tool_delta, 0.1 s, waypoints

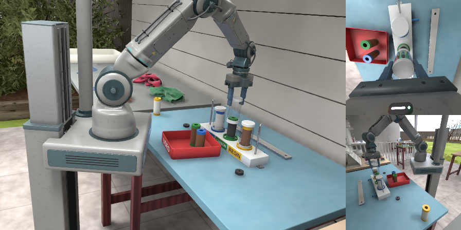R 294 353 1195, -1 100 0, 90 1 45, 53. Base. Camera 557, 3 34 94, 100 -7 0

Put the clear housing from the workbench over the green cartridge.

R500499534500500500495 B500500500
